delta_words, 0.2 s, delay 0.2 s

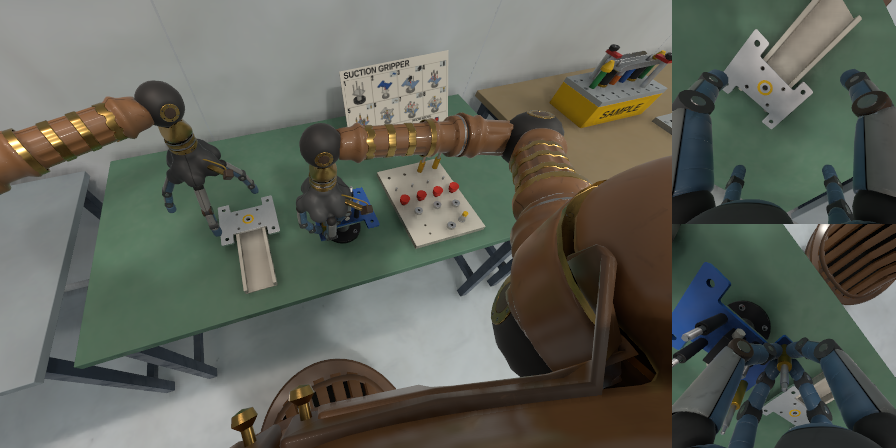R -28 649 422, 0 100 0, -95 0 -32, 15, tips 0 -17 178, 18 0 178, 0 18 178, -17 0 178. L -333 606 489, 0 100 0, 30 0 -95, 195, tips 0 110 179, 110 0 179, 0 -110 179, -110 0 179. Camera 769, 0 83 55, 100 0 0

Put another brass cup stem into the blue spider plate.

R up 16 ccw 1 open 7t500496499i503500500m500504499r497500500 L right 0t500500500i500501500m500500500r500500500
